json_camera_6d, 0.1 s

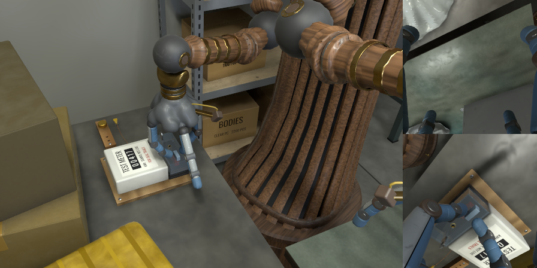R -67 43 1057, -1 76 65, -91 25 -32, 17, tips 0 -19 179, 142 0 161, 0 18 178, -139 0 164. L 339 189 605, -1 77 64, -71 -46 54, 195, tips 0 110 179, 110 0 179, 0 -110 179, -110 0 179. Camera 793, 1 -77 -64
{"right": {"position": [-0.067, 0.043, 1.057], "rotation": [0.406, 0.595, -0.693, -0.914, 0.254, -0.317], "gripper": 0.017, "thumb": [0.000, -0.019, 0.179], "index": [0.142, 0.000, 0.161], "middle": [0.000, 0.018, 0.178], "ring": [-0.139, 0.000, 0.164]}, "left": {"position": [0.339, 0.189, 0.605], "rotation": [-0.706, 0.448, -0.548, -0.708, -0.458, 0.538], "gripper": 0.195, "thumb": [0.000, 0.110, 0.179], "index": [0.110, 0.000, 0.179], "middle": [0.000, -0.110, 0.179], "ring": [-0.110, 0.000, 0.179]}}

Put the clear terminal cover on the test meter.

{"right": {"position": [-0.071, 0.028, 1.049], "rotation": [0.422, 0.592, -0.687, -0.907, 0.265, -0.329], "gripper": 0.040, "thumb": [0.000, -0.030, 0.180], "index": [0.146, 0.000, 0.157], "middle": [0.000, 0.032, 0.180], "ring": [-0.144, 0.000, 0.160]}, "left": {"position": [0.339, 0.189, 0.605], "rotation": [-0.706, 0.449, -0.548, -0.708, -0.458, 0.538], "gripper": 0.195, "thumb": [0.000, 0.110, 0.179], "index": [0.110, 0.000, 0.179], "middle": [0.000, -0.110, 0.179], "ring": [-0.110, 0.000, 0.179]}}
